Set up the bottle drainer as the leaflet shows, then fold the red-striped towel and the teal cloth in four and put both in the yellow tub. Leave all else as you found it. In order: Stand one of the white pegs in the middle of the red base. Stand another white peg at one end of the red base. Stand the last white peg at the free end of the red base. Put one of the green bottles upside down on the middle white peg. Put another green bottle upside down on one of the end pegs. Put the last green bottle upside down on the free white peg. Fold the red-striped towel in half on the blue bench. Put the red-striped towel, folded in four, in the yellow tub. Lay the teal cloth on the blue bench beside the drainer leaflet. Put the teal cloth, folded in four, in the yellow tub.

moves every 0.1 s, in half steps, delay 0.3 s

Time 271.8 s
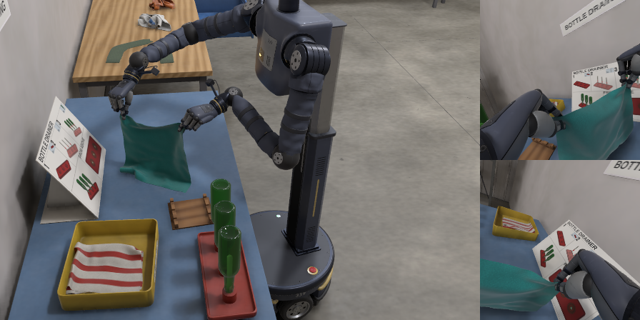C536 R391741648499595469445474421000t509541625i517548625m507545563r490543556l478541551e447696747 L448741628437576487548552571000t512457625i516446626m506455563r490457556l478459551e539743592

R521562560e529502537 L521560558502502498500e508504535
R518550550 L518550548e504502530
R513538537 L515538536e503502526
R506522519 L508520519500500500500
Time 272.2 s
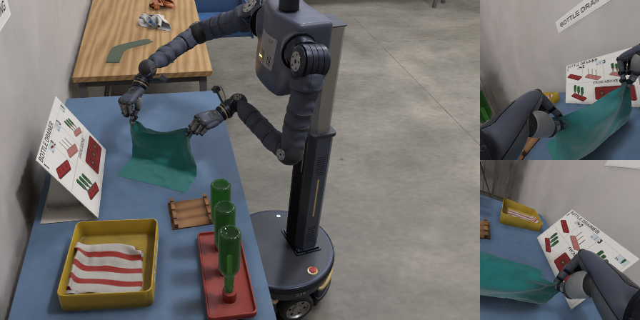C536 R396755662499595469445474421000t509541625i517548625m507545563r490543556l478541551e455699758 L453755642437576487548552571000t512457625i516446626m506455563r490457556l478459551e543745601

L503506506
hold
hold
hold
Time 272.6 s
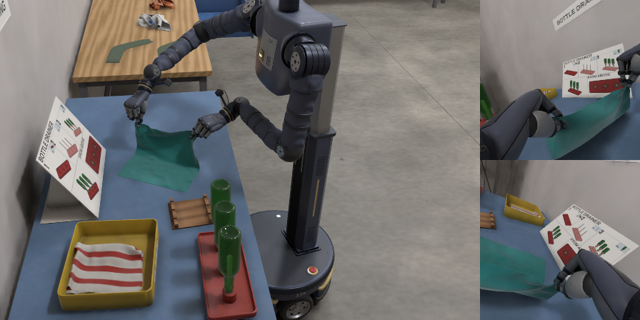C536 R399762669499595469445474421000t509541625i517548625m507545563r490543556l478541551e459700762 L455762649437576487548552571000t512457625i516446626m506455563r490457556l478459551e544745606

hold
hold
hold
hold
hold
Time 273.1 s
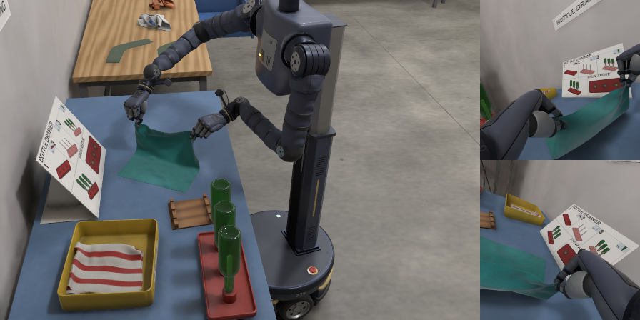C536 R399761668499595469445474421000t509541625i517548625m507545563r490543556l478541551e459700762 L455762649437577487548552571000t512457625i516446626m506455563r490457556l478459551e544745606

hold
hold
R496502482 L496502482502500498500
R489506463502500498500 L491506463503498496500
R483510444504498498500 L487510445503498496500
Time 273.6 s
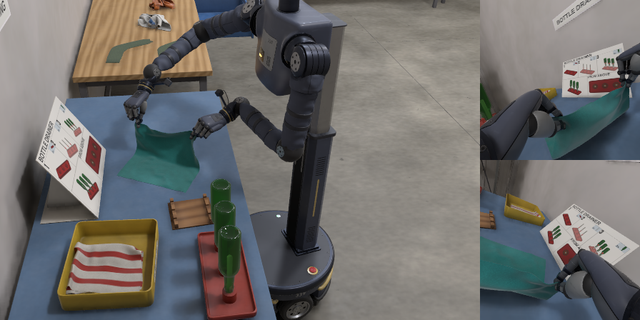C536 R399761668499595469445474421000t509541625i517548625m507545563r490543556l478541551e459700762 L455762649437577487548552571000t512457625i516446626m506455563r490457556l478459551e544745606

R480512432504498498500 L484512433505500493500
R479516430504498498500 L483514430507500493500
R480516432506498497500 L483514432505498493500e502492451
R480520434 L484520435505498491500e498490454
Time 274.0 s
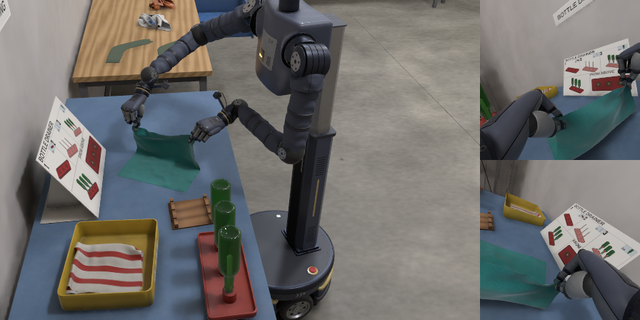C536 R397763661501595470445475420000t509541625i517548625m507545563r490543556l478541551e455702756 L454763642439578488549549572000t512457625i516446626m506455563r490457556l478459551e545745601

R478526438504500498500 L482526440505498491500
R481536446504498498500 L483536446505498493500
R484540452504498500500 L484540450505498493500
R484546456504500500500 L484542456505498493500
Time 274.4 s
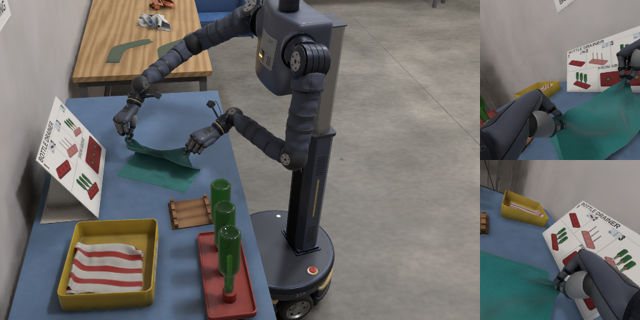C536 R392767646503596473446479419000t509541625i517548625m507545563r490543556l478541551e449706740 L450767627444582492551543575000t512457625i516446626m506455563r490457556l478459551e546743591

R483546460504500500500 L485544460505498493500
R486544467504498500500 L488544467503498494500
R491538477504498500500 L491540477503500496500
R494536485 L494534485503500496500
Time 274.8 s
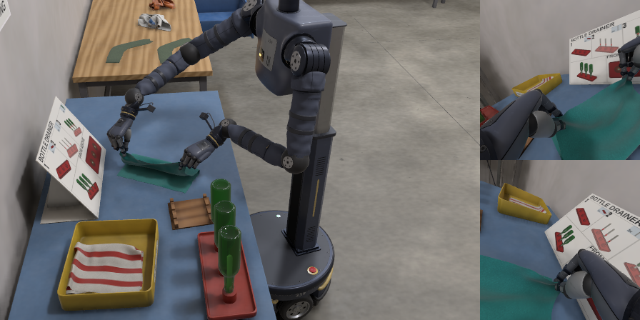C536 R389776635506597476446483417000t509541625i517548625m507545563r490543556l478541551e448710723 L447776616448586494552537577000t512457625i516446626m506455563r490457556l478459551e546742585

R495532489502500500500 L497530488503500496500t506473488i505527487
R499520494t507518493i503485493m500500502r500499502l500499501 L497518494t505483493i503518492m500500502r500501502l500500501
Rt506500498i499505500m500499506r500499504l501498505 L500506498t504501498i500499498m500502504r501503506l501503503
Rt506486500i498517501m500497509r500498508 Lt503516500i497486500m500501510r500502507l501502507
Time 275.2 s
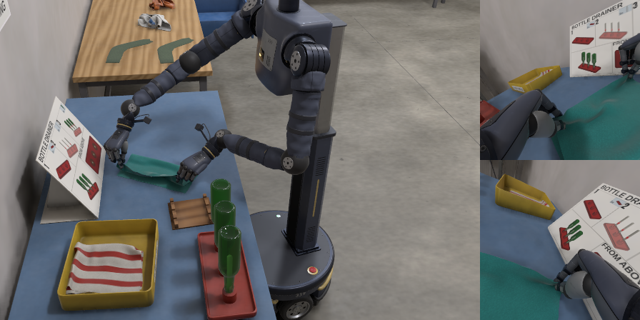C536 R386785629507597479447485416000t509542625i517548625m507545563r490543556l478541551e449712709 L445785610452588497553532578000t512457625i516447626m506455563r490457556l478459551e546741583

Rt507484500i498519500m500499508l500499504 Lt503518500i494483500r500501505
Rt505485500i498517500m500500506r500499505 Lt502517500i495486500m500500506l500500504
Rt501494500i500507500m500500502l500500502 Lt500507500i498495500m500500502r500500502
Rt500499500i500501500m500501501r500500502 Lt500501500i499500500m500500501r500500502l500500502
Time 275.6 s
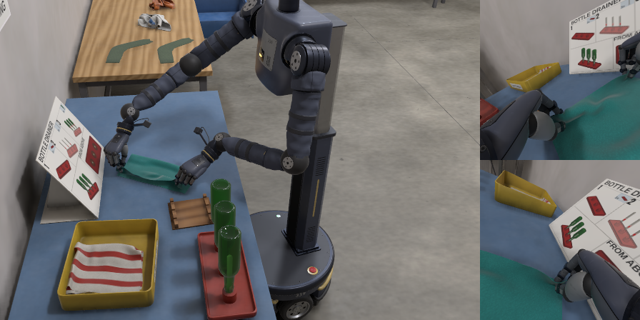C536 R386787628507598479447486416000t511538624i516554625m507543568r490541560l479539555e450713705 L444787609453588497554531579000t513460624i518444625m506457568r490459561l479461555e546741583

R500496500t499497500i500503500l501500502 L500496500t500503500i501497500r500500502
R498482502 L504482501t500503500i500497500r500500502
R499464504l500500502 L508466501i500497500e502496488
R499448506 L512452501e504496483
